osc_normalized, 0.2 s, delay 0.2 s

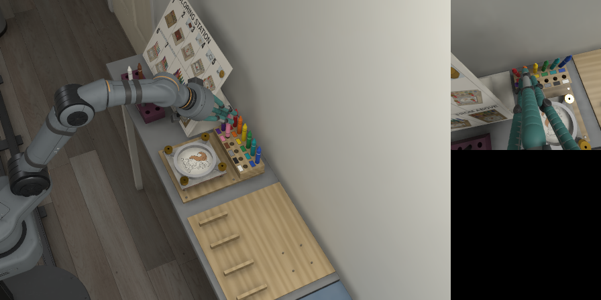R 800 66 993, 70 2 -72, 38 -86 34, 17. Base. Camera 299 -895 2295, 27 53 -81, 91 -41 4

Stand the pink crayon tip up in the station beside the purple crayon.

[0.003, 0.002, -0.035, 0.000, 0.000, 0.000, 0.83, 0.000, 0.000, 0.000]
